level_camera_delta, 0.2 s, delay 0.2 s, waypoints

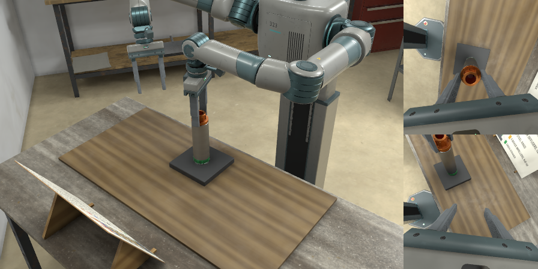R -214 776 1385, 9 92 -38, -97 -1 -25, 80. L -37 794 1206, 0 100 0, -36 0 -93, 59. Base. Camera 1913, -2 58 81, 100 4 0

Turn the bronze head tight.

R500500500500499500500 L501500501499499500513 B500500500
